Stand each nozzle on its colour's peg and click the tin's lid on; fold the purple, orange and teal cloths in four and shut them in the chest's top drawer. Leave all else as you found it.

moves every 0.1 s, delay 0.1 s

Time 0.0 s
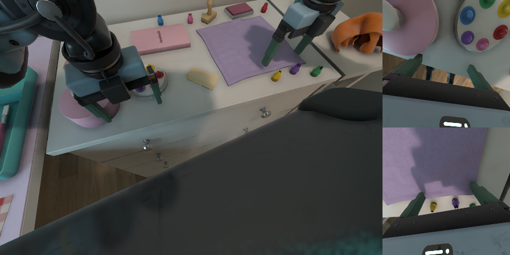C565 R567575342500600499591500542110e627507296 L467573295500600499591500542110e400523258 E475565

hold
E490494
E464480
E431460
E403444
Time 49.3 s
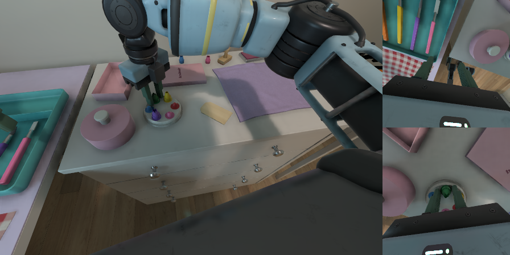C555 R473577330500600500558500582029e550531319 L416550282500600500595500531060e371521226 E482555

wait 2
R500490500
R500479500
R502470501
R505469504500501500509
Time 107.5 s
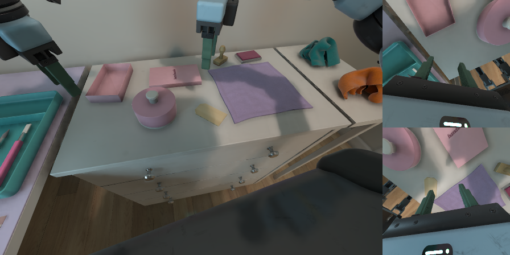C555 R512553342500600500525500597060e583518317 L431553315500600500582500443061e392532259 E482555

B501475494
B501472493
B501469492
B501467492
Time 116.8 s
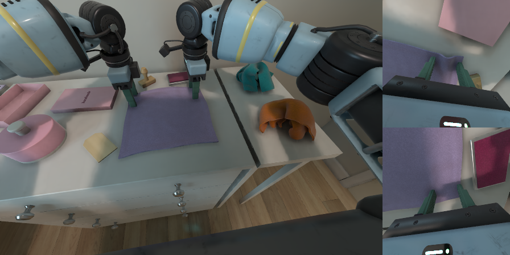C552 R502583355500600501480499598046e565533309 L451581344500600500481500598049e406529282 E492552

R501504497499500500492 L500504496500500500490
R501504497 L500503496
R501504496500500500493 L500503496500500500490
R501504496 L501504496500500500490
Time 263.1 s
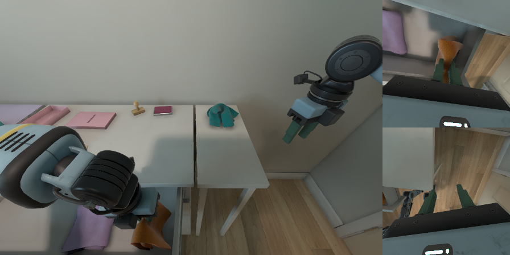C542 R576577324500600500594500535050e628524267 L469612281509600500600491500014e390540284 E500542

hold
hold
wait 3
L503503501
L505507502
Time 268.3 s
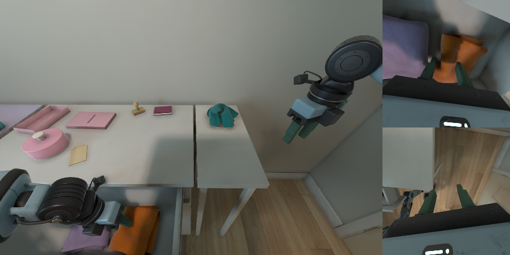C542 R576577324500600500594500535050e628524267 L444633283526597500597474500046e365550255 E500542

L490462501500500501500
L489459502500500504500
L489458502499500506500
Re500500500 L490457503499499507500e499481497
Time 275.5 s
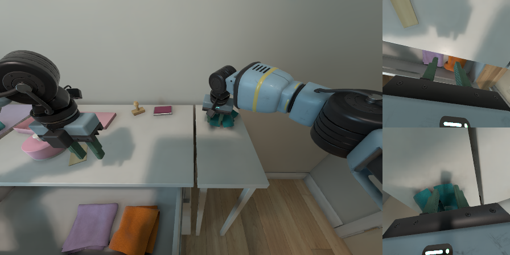C542 R525604373500598521402496521036e571542300 L433579308500600500600500500040e372526263 E500542

R500506501
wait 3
R500500500
R500501500
R500503501
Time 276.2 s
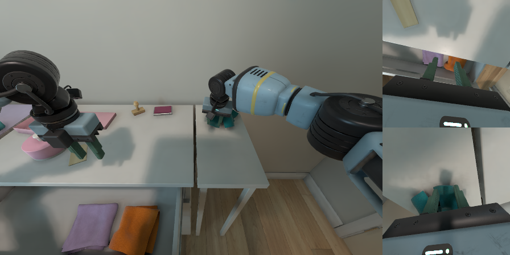C542 R525605373500598521402496520036e571543300 L433579309500600500600500500040e372526263 E500542

R500503501
R500503501
R500503500
R500503500500500500494
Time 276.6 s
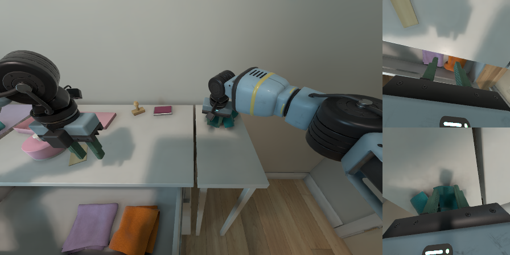C542 R525606374500598521402496520036e571544300 L434579309500600500600500500040e372526263 E500542

hold
hold
hold
R500503500500500500495
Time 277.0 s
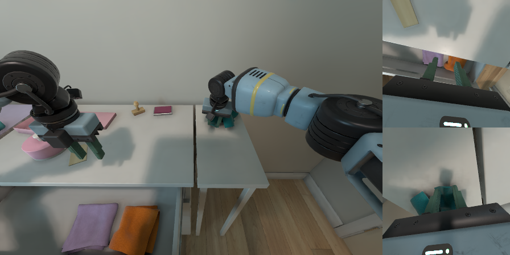C542 R525606374500598521402496520030e571544300 L434579309500600500600500500040e372526263 E500542

hold
hold
hold
R500503500500500501495
hold
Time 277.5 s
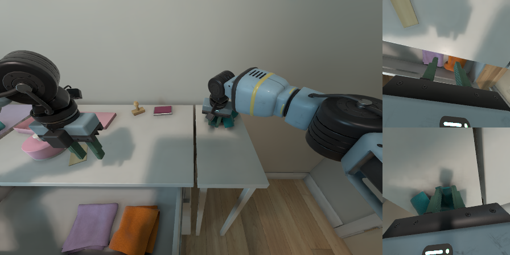C542 R525606374501598521402496520021e571544300 L434579309500600500600500500040e372526263 E500542

R500503500499500500500
hold
R499503501500500500494
hold
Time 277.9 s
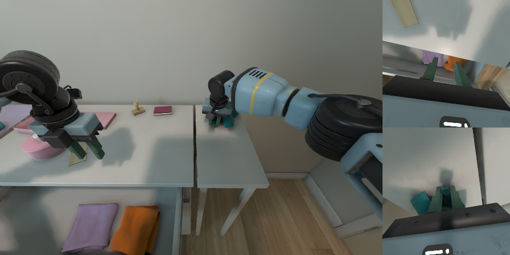C542 R525606374501598521402496520015e570544300 L434579309500600500600500500040e372526263 E500542

R500503500
hold
R500503500500500500495
hold
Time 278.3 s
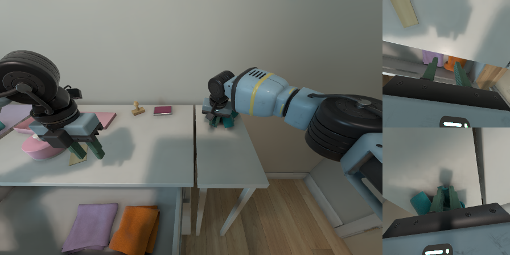C542 R525606374501598521402496520012e570544300 L434579309500600500600500500040e372526263 E500542

hold
hold
R500503500499500501495
hold
R500504500500500500500
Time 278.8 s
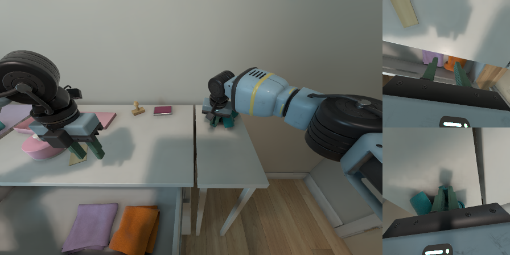C542 R525606374500598521402496520010e570544300 L434579309500600500600500500040e372526263 E500542

hold
R500503500500500500495
hold
hold
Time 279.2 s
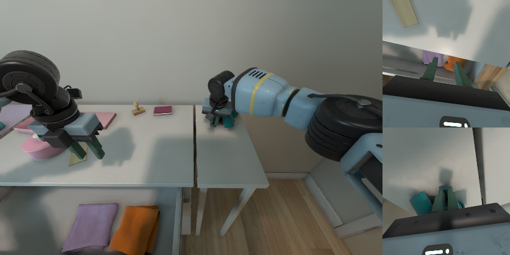C542 R525606374500598521402496520009e570544300 L434579309500600500600500500040e372526263 E500542

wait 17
R500499499499501501500 L499500501500497500497
R499494497499502501500 L498500502500493500497
R498488496499504501500 L496500502500489500500e499498498
R497482495499505501500 L495500502500486500500e499496497
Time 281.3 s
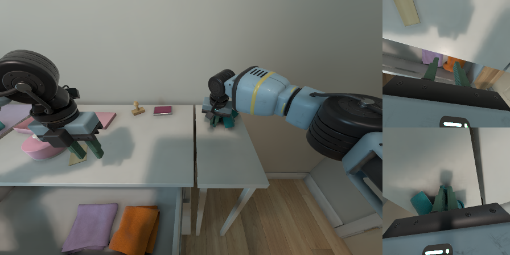C542 R525604373500598520403495523008e571543300 L433579309500600500600500509037e372526263 E500542

R496480494498505501500 L495499502500485500500
R496482494498505501500 L495500502500485500500
R496482494499505501500 L495499502500485500500
R495483493499505501500 L494500502500485500500
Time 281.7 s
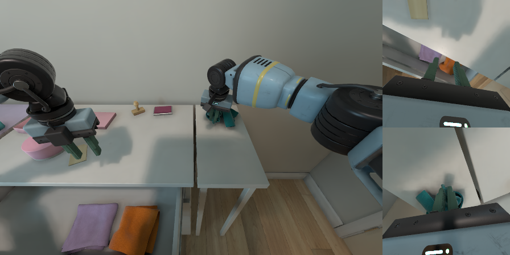C542 R523595370500598518405495530008e572538300 L430579310500600500595500532037e371525262 E500542

R494483493498506502500 L495500502500485500500
R493483492498508502500 L495500503500485500500
R492485491498509501500 L495500503500485500500
R491486490498509501500 L494500502500485500500
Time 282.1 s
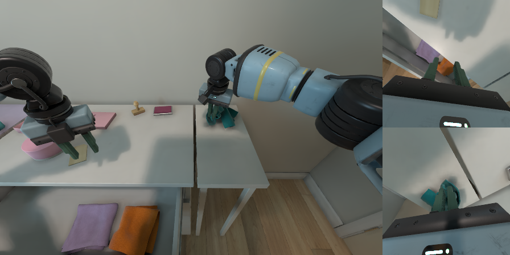C542 R520588367500599516409493541008e571535300 L428579311500600500585501552037e371525261 E500542

R490486490499509501500e497488499 L494500502500485500500e498496496
R490486489499509501500 L495499502501485500500e499497497
R490486489498509501500 L496499502501486500500e498499497
R490488489498510501500 L495500502500486500500
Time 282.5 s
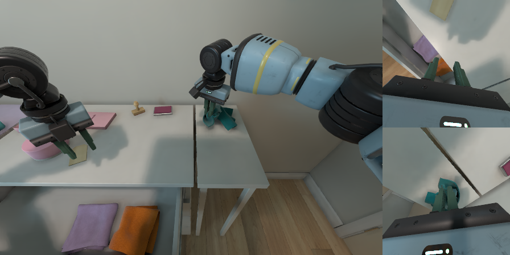C542 R516583362501599514415493553008e570530299 L426579312500600500571500570037e370525260 E500542

R490486490499510501500 L494500503500485500500
R489487490499509502500 L495500502500485500500
R489486489498509502500 L495499502500485500500
R490487489498509501500 L495499502500485500500
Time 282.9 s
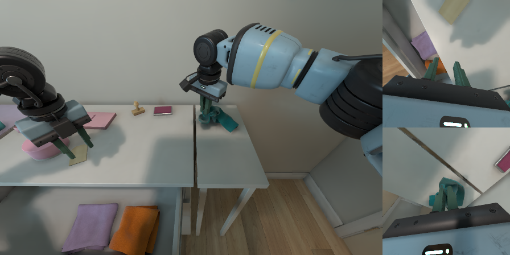C542 R512578358500599512423492563007e569528299 L424579313500600500556500583037e370525259 E500542

R490486489498510501500 L495500502500485500500
R490486489498510501500 L495500502500486500500
R490487490499509501500 L495500502500486499500
R489487490499509501500 L495500502500485499500
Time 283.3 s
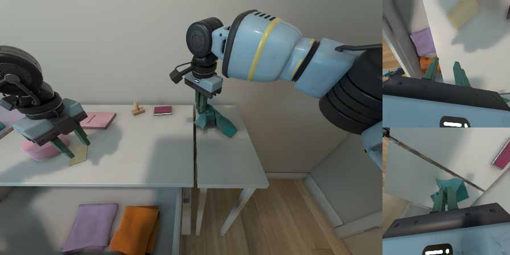C542 R508572353500600510433493574007e566525298 L422579314500600499537501593037e369526259 E500542

R489486489498510501500 L495500502500485500500e499497497
R490486489498510501500 L495499502500485500500
R491488490499509501500 L495499503501487500500
R492490492499507501500e496491497 L496500502500489500500
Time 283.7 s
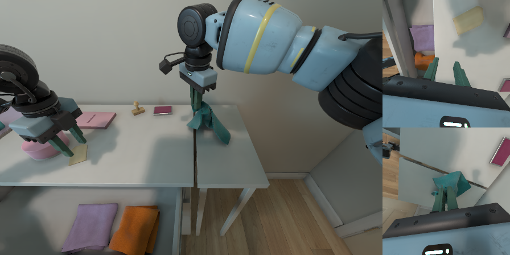C542 R503565348500600508445494583007e563521297 L419578315501600500513500599037e368525257 E500542

R494493494499505501500 L497500501500491500500
R496494496499504501500 L498500501500494500500
L499500500500497500500
R499499500500501500500 L500500500
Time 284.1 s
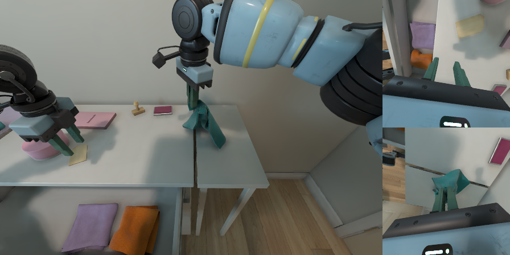C542 R501562346499600507450494586007e562519296 L418578315501600500503500600037e368525257 E500542

R500500500
hold
hold
hold
R500451498504498511500
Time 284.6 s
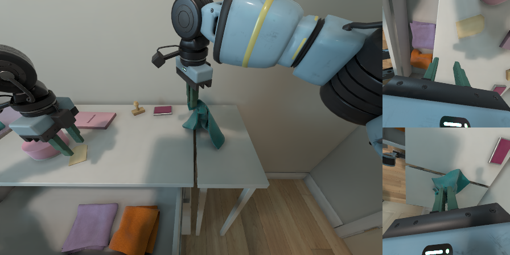C542 R501562346499600507450494586007e562519296 L418578315501600500503500600037e368525257 E500542

R500400495508496522500e529464484
R502376492512493527500e527457480
R501386492512491526500e517465481
R500423496508491522500
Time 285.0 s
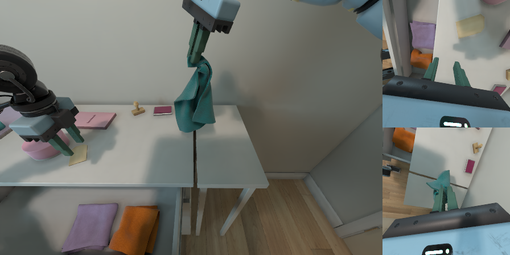C542 R501517344464591519449464578007e572504290 L418578315501600500503500600037e368525257 E500542

R499474499503493515500
R499534502500499502500
R499578502499505490500e518527511
R499580501499507487500e512524509
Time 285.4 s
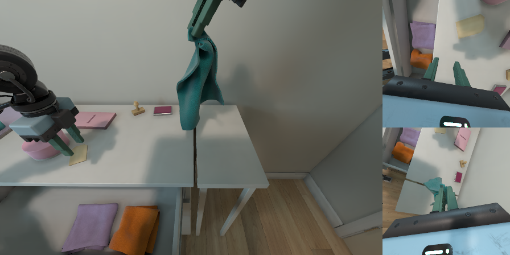C542 R501525344459589520450460577007e579510291 L418578315501600500503500600037e368525257 E500542

R500507500500500499500e502501500
R500433499501494511500e490479492
R501430498501494511500e489479491
R500508498500500499500e503503501
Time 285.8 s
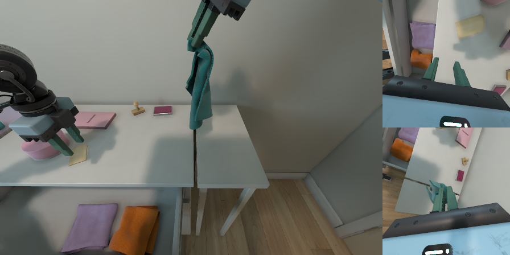C542 R501514344453586519450456575007e577506290 L418578315501600500503500600037e368525257 E500542

R499577502499507487500e512524509
R500557502499505491500e507516507
R500468500501498505500e495488496
R501427498502495510500e488476491
